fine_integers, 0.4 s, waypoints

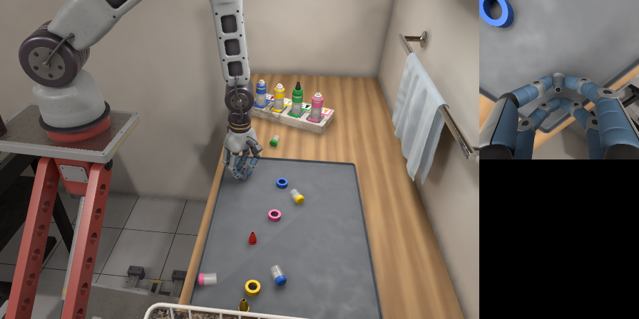R 285 -415 30, 1 0 -100, -75 66 0, 14, tips 18 -15 146, 18 14 146, -18 6 146, -18 -4 146. Base. Camera -582 -596 739, 78 17 -60, 20 -98 -1
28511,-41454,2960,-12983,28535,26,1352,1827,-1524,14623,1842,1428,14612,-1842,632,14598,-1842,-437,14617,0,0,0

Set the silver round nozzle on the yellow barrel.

37941,-42700,6986,-15116,27504,-1,0,1827,-411,14175,1842,-252,13926,-1842,-871,13818,-1842,1210,13731,10,0,0
